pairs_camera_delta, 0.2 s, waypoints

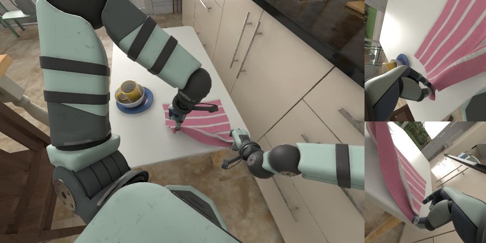R 200 80 581, 0 32 95, 0 -95 32, 23, tips 13 15 104, 12 64 105, 5 37 62, -9 34 55. L -20 17 542, -15 84 52, 30 54 -78, 0, tips 12 -34 104, 16 -44 105, 5 -38 53, -8 -36 47. Camera 1128, 0 -54 -84

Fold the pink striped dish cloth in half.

R: position x=-2 y=+19 z=+0 rotation rx=+3.9 ry=+0.0 rz=+0.0 grip=-5 thumb thumb_x=+0 thumb_y=+5 thumb_z=+0 index index_x=+0 index_y=-4 index_z=+0 middle middle_x=+0 middle_y=+0 middle_z=+1 ring ring_x=+0 ring_y=+0 ring_z=+0 | L: position x=+0 y=+0 z=+0 grip=+1 thumb thumb_x=+3 thumb_y=-13 thumb_z=-5 index index_x=+0 index_y=+14 index_z=-6 middle middle_x=+0 middle_y=+0 middle_z=+0 ring ring_x=+0 ring_y=+1 ring_z=+1
